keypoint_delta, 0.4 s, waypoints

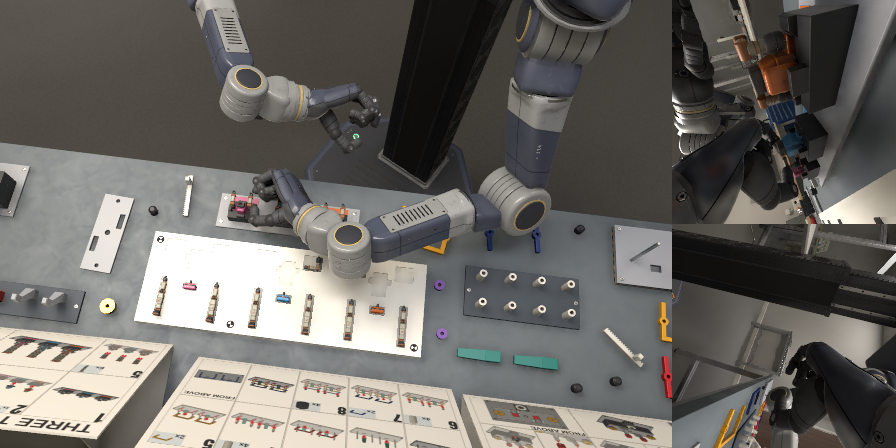R 84 912 510, 70 47 -53, 62 -4 78, 19, tips 16 23 107, 17 71 108, 6 44 74, -10 40 66, -21 39 60. L -128 957 407, -90 44 7, -8 -1 -100, 13, tips 18 -27 107, 18 -65 108, 6 -45 62, -10 -42 56, -22 -42 51. Base. Camera 1006, 2 93 36, 100 -2 0

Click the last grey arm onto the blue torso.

R500500500497500496503500503t500500500i500500500m500500499r500501499l500500500 L502498500500500494501500505t499504500i499495500m500501506r500503505l500502505 B500500500
